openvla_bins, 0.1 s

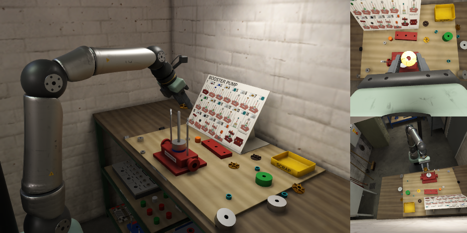R 37 -50 1038, 48 64 60, 58 28 -76, 42. Base. Camera 597, -1 -94 -35

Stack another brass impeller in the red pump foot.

122 130 135 128 131 129 93 128 128 128
